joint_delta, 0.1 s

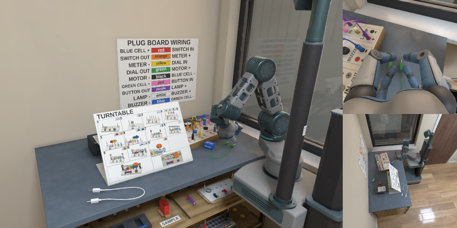R joints 34 -107 17 137 55 55 -121, 404 -46 73, 29 -70 -66, -82 17 -54, 30, tips 0 -25 157, 25 0 157, 0 25 158, -25 0 157. Torso joints 555. Base. Camera -468 866 610, 81 -49 -33, -51 -86 2

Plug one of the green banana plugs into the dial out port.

R509496531499469480528500i500500500m500500500r500500499 B500500500
